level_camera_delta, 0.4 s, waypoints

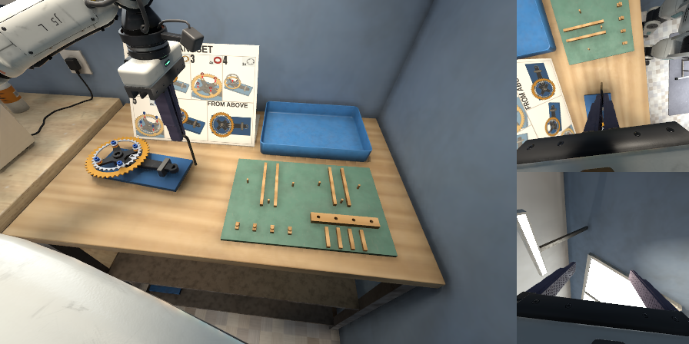R 134 -524 206, -41 -32 85, 15 90 41, 128. L -178 306 392, -1 100 0, -16 0 -99, 5. Base. Head 22 48. Camera 1359, 0 74 67, 100 0 0

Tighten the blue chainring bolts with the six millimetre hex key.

R500500500 L606500452499551500496 B500500500
